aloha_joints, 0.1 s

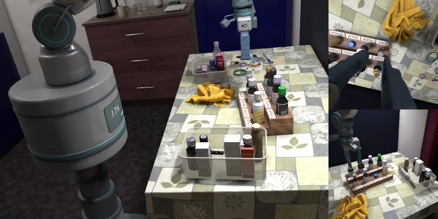R joints -29 51 81 0 47 29, 599 313 202, 0 0 -100, 0 100 0, 36. Torso joints 266. Base. Camera 582 -922 625, -23 86 -45, 97 19 -15
[-0.502, 0.891, 1.419, 0.003, 0.823, 0.500, 0.40, 0.266, 0.000, 0.000, 0.000]

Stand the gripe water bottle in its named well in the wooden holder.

[-0.499, 0.781, 1.593, 0.006, 0.764, 0.495, 0.85, 0.266, 0.000, 0.000, 0.000]
